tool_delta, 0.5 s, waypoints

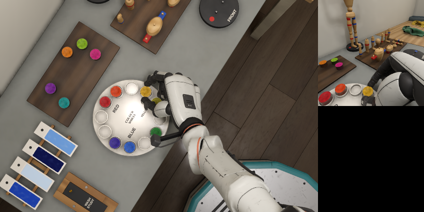R -36 1320 127, -57 81 13, 16 -4 99, 12, tips 22 43 177, 22 90 178, 9 62 93, -14 59 83, -30 58 75. Base. Camera 1357, 0 100 7, 100 0 0

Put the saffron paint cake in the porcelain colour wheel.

R499499501500500500501t500499500i500501500m500500500r500500500l500500501
